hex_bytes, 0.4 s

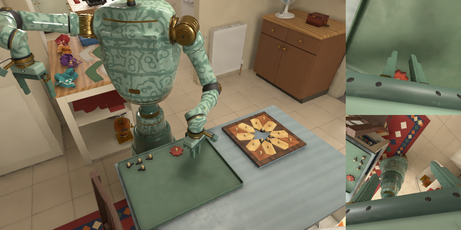R -537 469 740, -1 100 -1, -97 0 26, 110. L 64 803 700, 1 100 0, -65 1 -76, 26. Base. Camera 1670, -3 63 77, 100 5 0

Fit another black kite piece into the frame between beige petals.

80080080080080080000049AB347F77F97F4847C39800800800
